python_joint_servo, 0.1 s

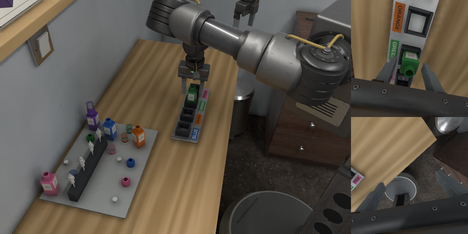R joints 107 33 -112 99 -75 12 155, 541 -265 204, 0 0 -100, 0 -100 0, 110. L joints 95 10 -119 96 -62 2 114, 506 102 79, 1 0 -100, 87 50 0, 55. Torso joints 767. Base. Camera -69 847 815, 48 -55 -68, -73 -68 3
right.servo_j([1.868, 0.578, -1.955, 1.726, -1.317, 0.212, 2.698])
right.gripper.move(0.110)
left.servo_j([1.663, 0.183, -2.069, 1.673, -1.083, 0.037, 1.997])
left.gripper.move(0.055)
torso.move(0.767)
base.move(0.000, 0.000, 0.000)

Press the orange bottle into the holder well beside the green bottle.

right.servo_j([1.869, 0.578, -1.955, 1.728, -1.317, 0.211, 2.700])
left.servo_j([1.710, 0.202, -2.043, 1.711, -1.113, 0.069, 2.004])
